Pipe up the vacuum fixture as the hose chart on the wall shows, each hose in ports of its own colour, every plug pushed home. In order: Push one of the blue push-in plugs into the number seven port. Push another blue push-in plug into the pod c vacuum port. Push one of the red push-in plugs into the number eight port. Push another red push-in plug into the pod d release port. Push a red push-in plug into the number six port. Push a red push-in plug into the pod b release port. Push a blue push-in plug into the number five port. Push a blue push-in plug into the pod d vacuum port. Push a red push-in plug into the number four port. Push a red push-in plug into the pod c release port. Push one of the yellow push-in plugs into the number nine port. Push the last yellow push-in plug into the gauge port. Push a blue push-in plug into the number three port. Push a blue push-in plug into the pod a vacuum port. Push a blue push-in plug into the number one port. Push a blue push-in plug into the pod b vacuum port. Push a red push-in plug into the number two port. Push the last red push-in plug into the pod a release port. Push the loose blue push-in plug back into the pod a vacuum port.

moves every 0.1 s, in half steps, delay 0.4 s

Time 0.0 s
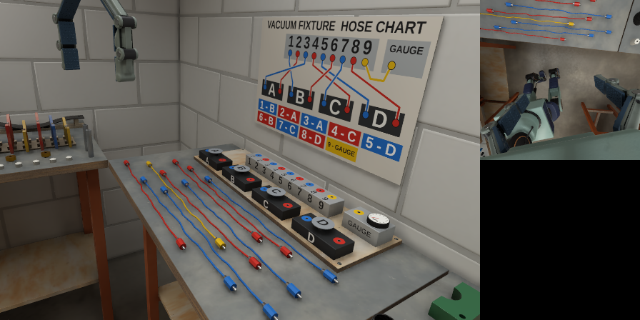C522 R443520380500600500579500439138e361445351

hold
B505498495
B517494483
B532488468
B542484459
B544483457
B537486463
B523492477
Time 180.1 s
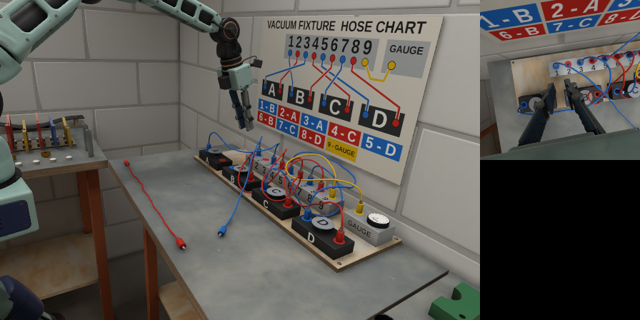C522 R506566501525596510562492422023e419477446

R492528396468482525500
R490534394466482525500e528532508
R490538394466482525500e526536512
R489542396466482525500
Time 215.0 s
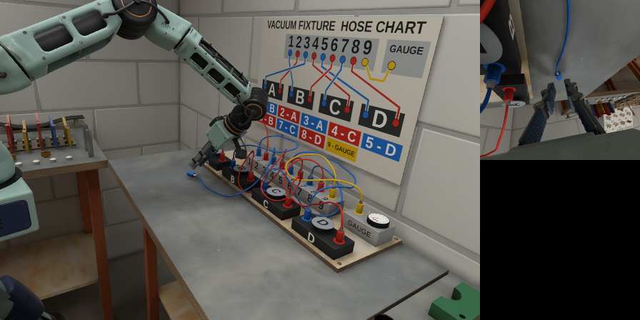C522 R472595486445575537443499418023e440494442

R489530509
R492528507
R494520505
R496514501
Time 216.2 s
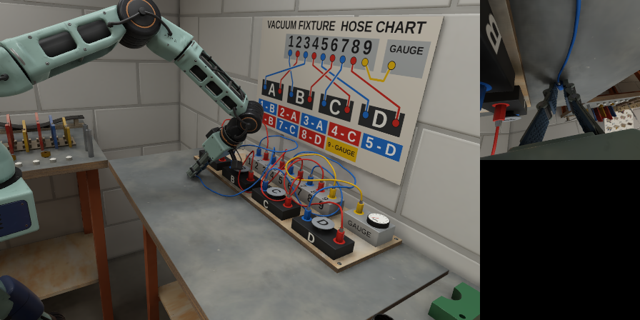C522 R469604489444574537444499417014e441499444

R505480496500498494500
R509464495499492487500
R511450498500488479500
R511440504498482467500e441438509
R506434510497478460500
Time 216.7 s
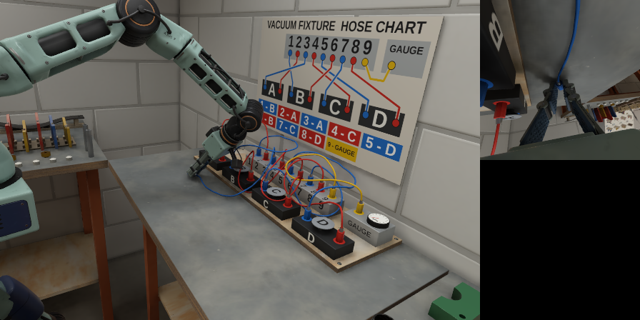C522 R470603488445575537444500417014e441498444

R503434521498474454500
R501434526498474452500
R499436530499474453500
R499440530498474454500
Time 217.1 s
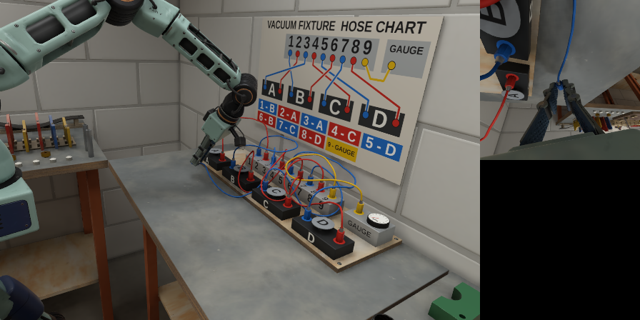C522 R472591488457584532455510412014e433487444

R500450534498476454500
R501460541499476453500
R502476548499476453500
R503488553498476454500
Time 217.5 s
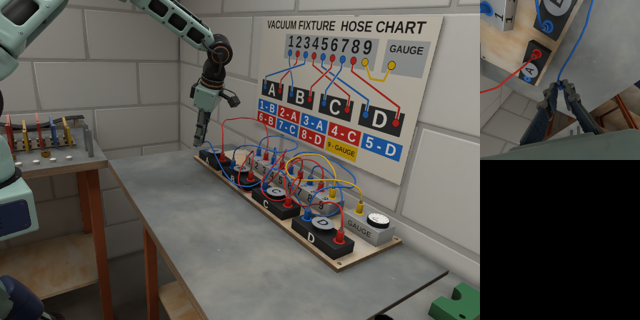C522 R472577494484595525479522405014e415472443

R505496554499476456500
R505500554500476455500
R504510550499476453500
R501522547499476453500
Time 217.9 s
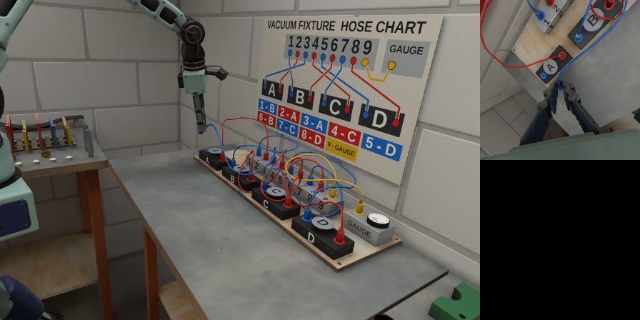C522 R472570503513596524505523403014e399465442

R499536541499476453500
R498544531500476455500
R498548525500480460500
R499550520499484469500
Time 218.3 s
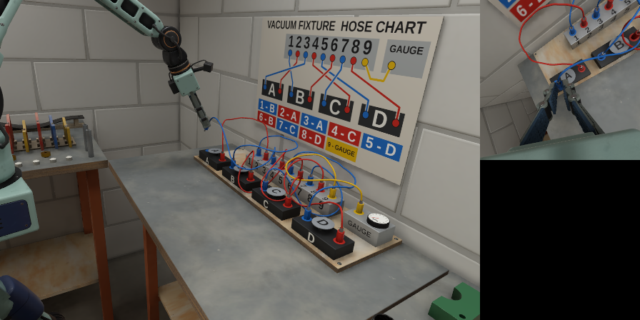C522 R474571515540587528531516406014e387467446

R501546513500490482500
R501538507501496492500
R500528503
R500518500
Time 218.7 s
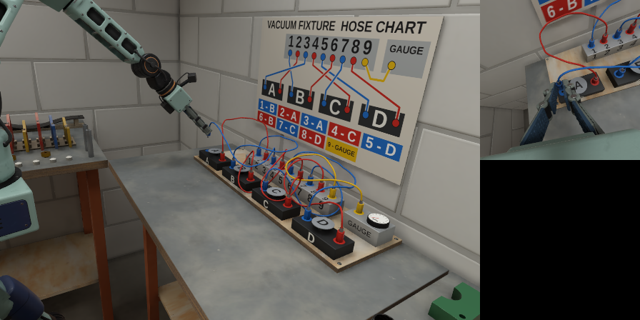C522 R473580522560571536549503413014e377475453

hold
hold
R500500500
hold
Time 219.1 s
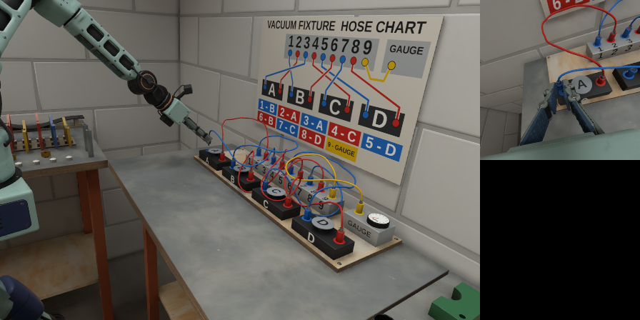C522 R473587524563567538552500414014e375482458

R500502500
R498510501499498498500
R498520501
R498522501
R500520500
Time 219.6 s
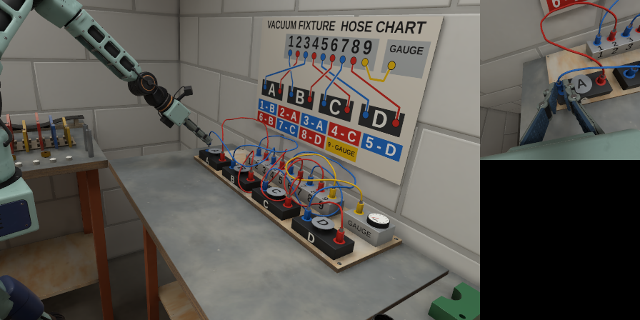C522 R473588524563567538552500414014e376482459

R499520498498500501500
R497526500495500504500
R496532498494500505500
R493536498
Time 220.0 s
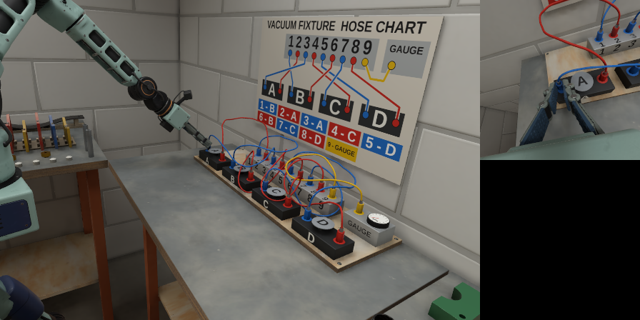C522 R473591524564567538552499415014e376484460

R496530498497500505500
hold
R496518498
R496506498497500503500
